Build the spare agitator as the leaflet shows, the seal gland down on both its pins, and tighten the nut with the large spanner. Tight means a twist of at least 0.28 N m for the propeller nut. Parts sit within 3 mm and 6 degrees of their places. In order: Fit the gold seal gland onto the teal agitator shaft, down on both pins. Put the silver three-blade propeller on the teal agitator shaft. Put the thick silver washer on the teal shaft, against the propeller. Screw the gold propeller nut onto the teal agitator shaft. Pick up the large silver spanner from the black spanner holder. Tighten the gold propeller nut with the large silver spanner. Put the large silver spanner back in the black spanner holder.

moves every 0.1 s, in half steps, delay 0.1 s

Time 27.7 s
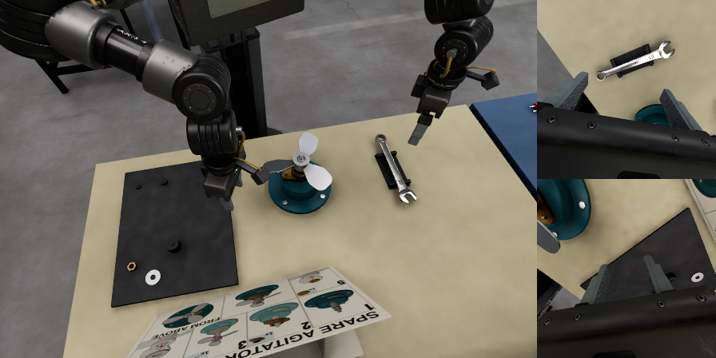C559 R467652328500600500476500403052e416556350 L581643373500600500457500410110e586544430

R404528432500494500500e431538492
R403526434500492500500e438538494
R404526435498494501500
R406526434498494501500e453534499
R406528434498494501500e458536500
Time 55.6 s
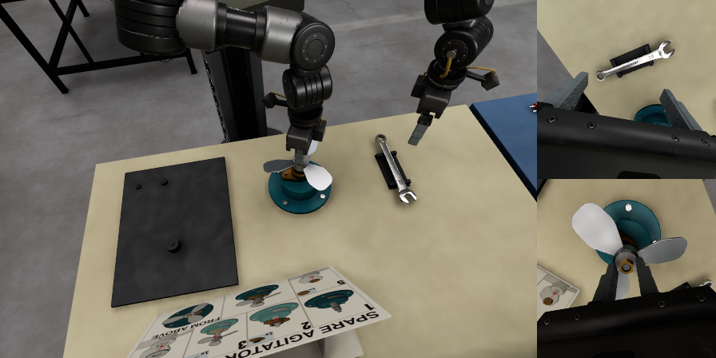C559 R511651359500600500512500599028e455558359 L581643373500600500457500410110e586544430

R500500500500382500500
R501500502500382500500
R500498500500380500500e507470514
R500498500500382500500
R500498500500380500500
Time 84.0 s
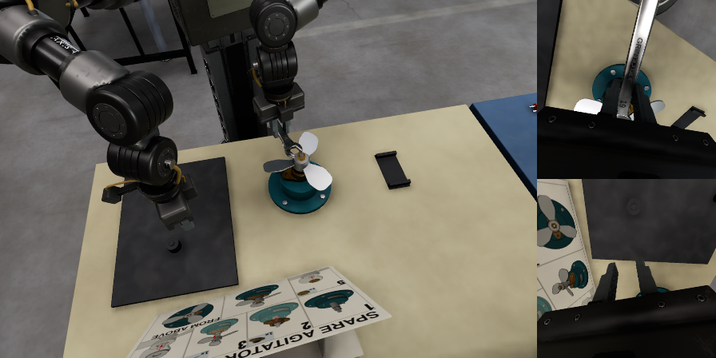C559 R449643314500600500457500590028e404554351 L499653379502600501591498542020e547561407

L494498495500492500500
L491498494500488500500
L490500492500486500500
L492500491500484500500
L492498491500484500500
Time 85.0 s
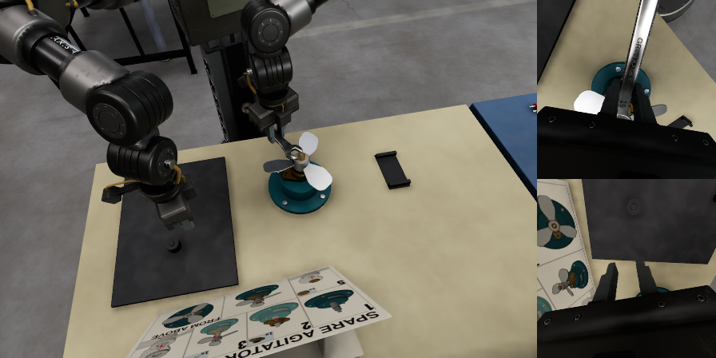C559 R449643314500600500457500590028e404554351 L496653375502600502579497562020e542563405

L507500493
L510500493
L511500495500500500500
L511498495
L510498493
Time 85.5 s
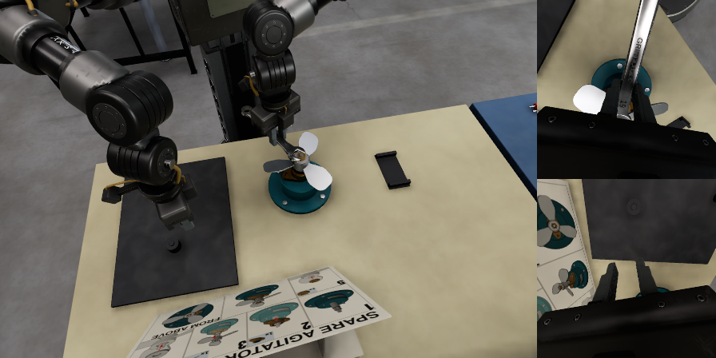C559 R449643314500600500457500590028e404554351 L498653373502600501577498563020e544563406

L510498493
hold
hold
hold
L509498506500514500500
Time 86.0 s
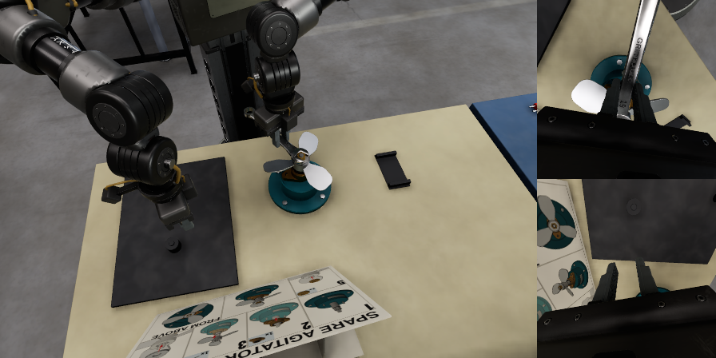C559 R449643314500600500457500590028e404554351 L499653372502600501577498564020e544563406

L516498513500530500500
L520498515500538500500e517480507
L522498514500540500500
L524498513500540500500
L524498510500538500500
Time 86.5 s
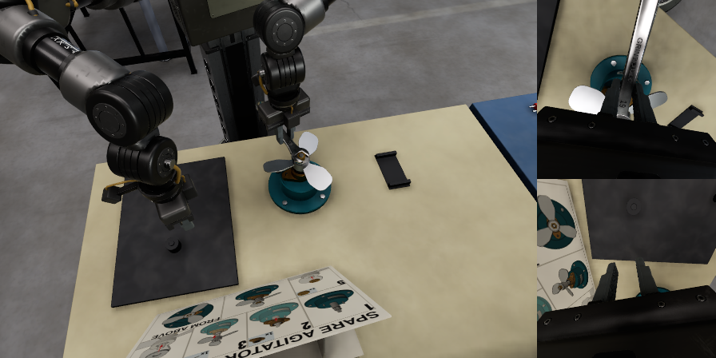C559 R449643314500600500457500590028e404554351 L503653375502600501591498541020e548560407

L523498508500536500500
L521498505500532500500
L518498505499526498500
L515498504499522498500
L513498501499518498500
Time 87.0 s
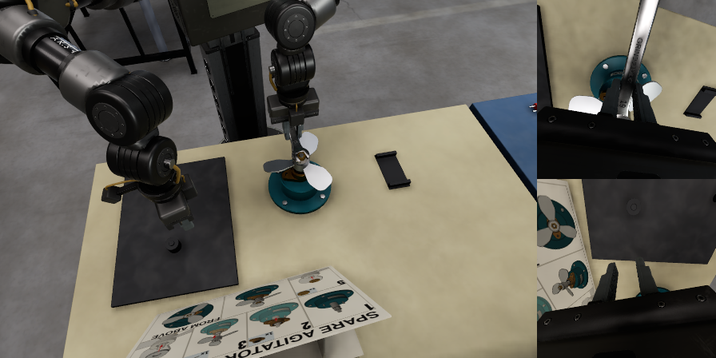C559 R449643314500600500457500590028e404554351 L507653376502600501599498515020e552558408

L510498500500514500500
L508498502498512501500
L507498500498510501500
hold
hold
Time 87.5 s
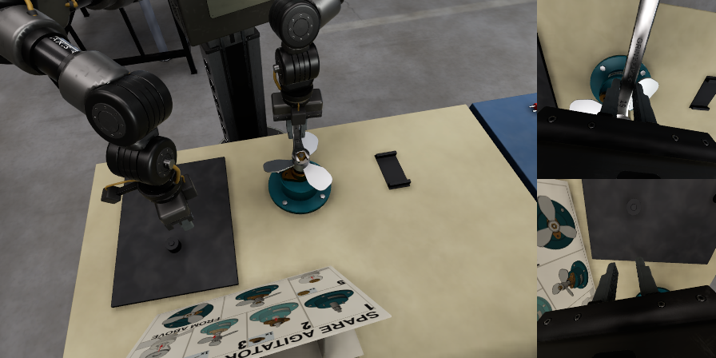C559 R449643314500600500457500590028e404554351 L509653377502600500600498506020e553557409

hold
L498498501500496500500
L495498503500492500500
L492498510500492500500
L493496517
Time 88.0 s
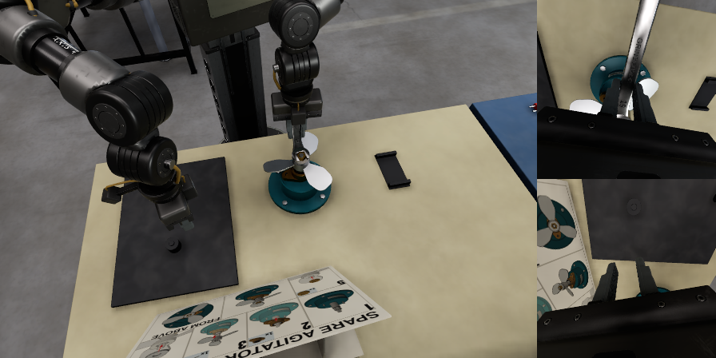C559 R449643314500600500457500590028e404554351 L508653377502600500600498508020e553557409

L492488523
L492480523
L493468522
L499462513
L523466501500498500500
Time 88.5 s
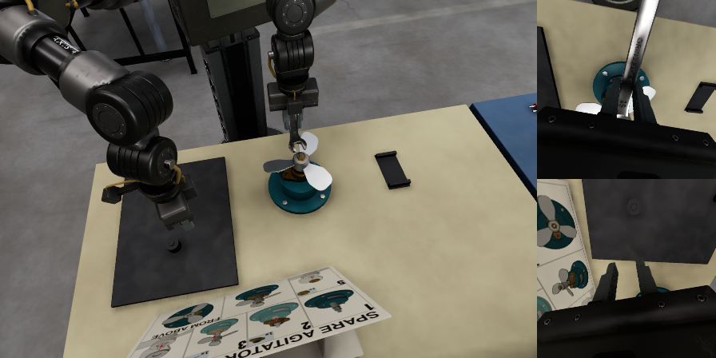C559 R449643314500600500457500590028e404554351 L507648382502600500600498509020e554554410

L549476490
L580486481
L598492473501498502500
L612496471e564490529
L613496470500496500500
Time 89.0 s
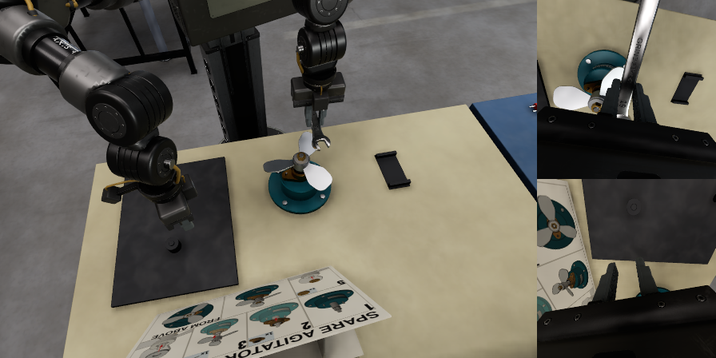C559 R449643314500600500457500590028e404554351 L526644377501600501599498510020e566551415

L613498470
L615498469500498500500
L615504469500498500500
L612514471498496501500
L601538474
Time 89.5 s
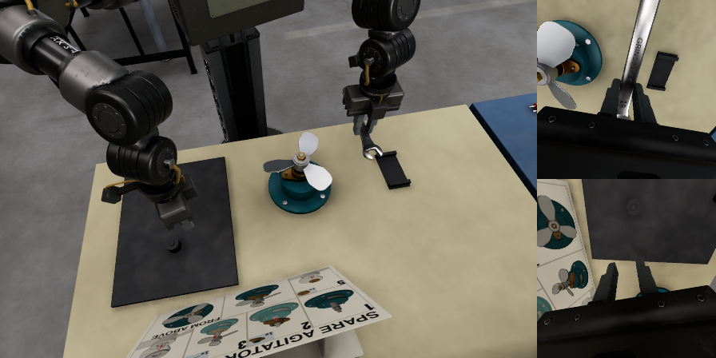C559 R449643314500600500457500590028e404554351 L554645369501600501599499513020e578552421

L589562477500498500500
L574584480500498500500
L565594482
L559600483498498501500e513582491
L554598487500498500500e508588490
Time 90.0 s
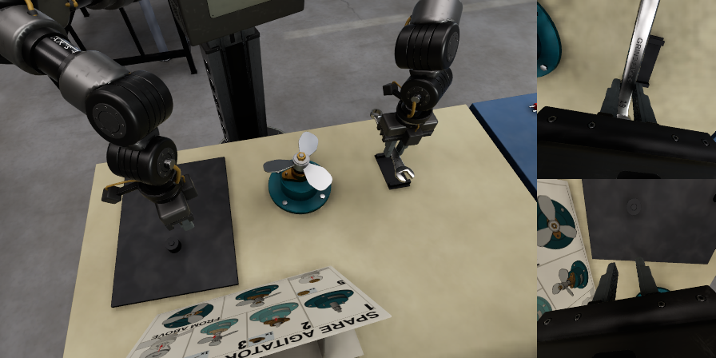C559 R449643314500600500457500590028e404554351 L573665364500600501599500514020e583568419

L540590491500498500500e498580490
L526582492e489572488
L511562495e492556491
L502544499e495542496
L498520501
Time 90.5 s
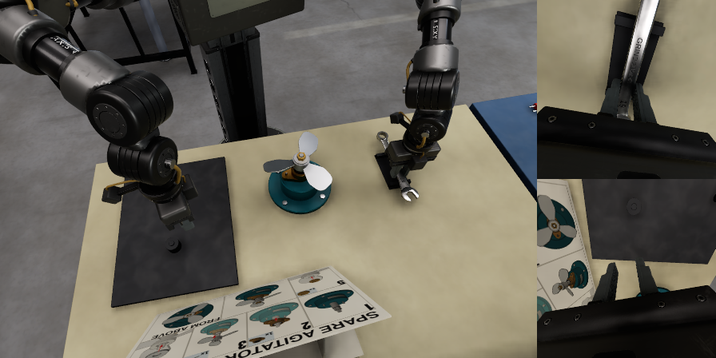C559 R449643314500600500457500590028e404554351 L579682363500600501599500515020e581583417

L498508501
hold
hold
hold
L498500501500500500518
hold
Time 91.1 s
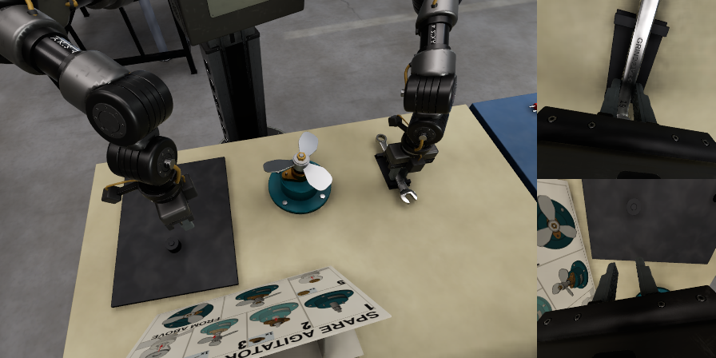C559 R449643314500600500457500590028e404554351 L579684363500600500599500515020e581585417

hold
L500500500
hold
hold
L498490501
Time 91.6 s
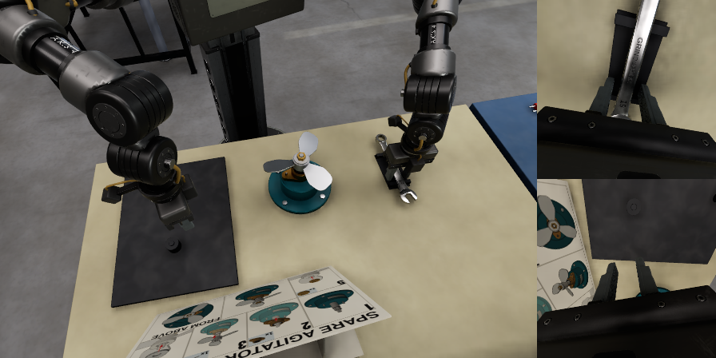C559 R449643314500600500457500590028e404554351 L579684363500600500599500515038e581585417

L499468503
L496442505
L491420511
L483412517
L480410521
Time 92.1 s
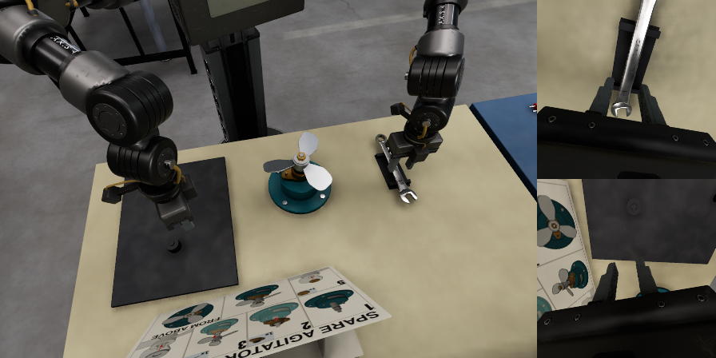C559 R449643314500600500457500590028e404554351 L577670365500600500599500515038e585574420

L480422521
L485438517
L489460512
hold
L498494501
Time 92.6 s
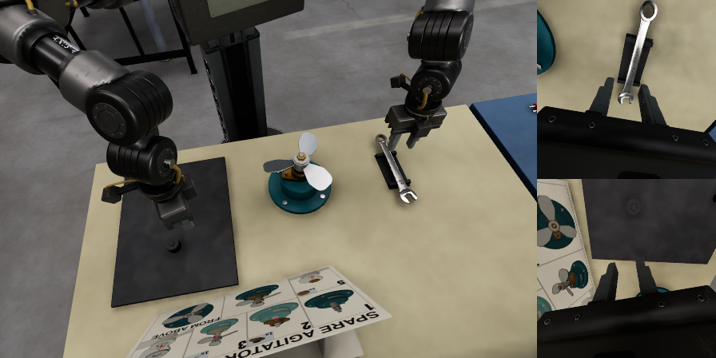C559 R449643314500600500457500590028e404554351 L574657368500600500599500515038e588565424

hold
hold
hold
hold
hold
